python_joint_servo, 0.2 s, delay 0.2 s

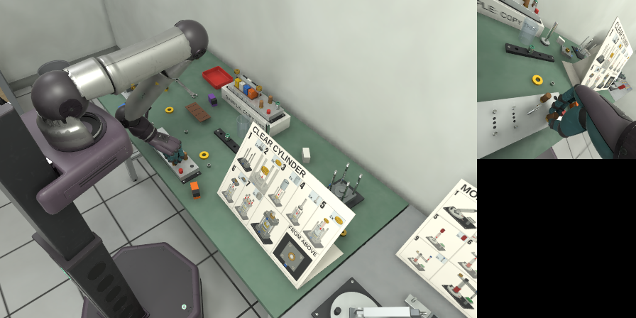R joints 12 89 29 121 54 -79 4, 333 9 56, 0 -4 -100, 52 -86 3, 7, tips 14 33 125, 24 54 125, 7 55 125, -10 42 56, -22 41 51. Torso joints 901. Base. Camera -189 -688 1009, 52 40 -75, 61 -79 0
arm.servo_j([0.211, 1.545, 0.507, 2.116, 0.941, -1.381, 0.064])
arm.gripper.move(0.007)
arm.move_thumb(0.014, 0.033, 0.125)
arm.move_index(0.024, 0.054, 0.125)
arm.move_middle(0.007, 0.055, 0.125)
arm.move_ring(-0.010, 0.042, 0.056)
arm.move_little(-0.022, 0.041, 0.051)
torso.move(0.901)
base.move(0.000, 0.000, 0.000)

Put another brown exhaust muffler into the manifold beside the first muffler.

arm.servo_j([0.430, 1.639, 0.787, 1.820, 1.581, -1.445, 0.366])
arm.gripper.move(0.000)
arm.move_thumb(0.017, 0.052, 0.118)
arm.move_index(0.021, 0.045, 0.122)
arm.move_middle(0.006, 0.047, 0.121)
arm.move_ring(-0.010, 0.042, 0.057)
arm.move_little(-0.021, 0.041, 0.051)
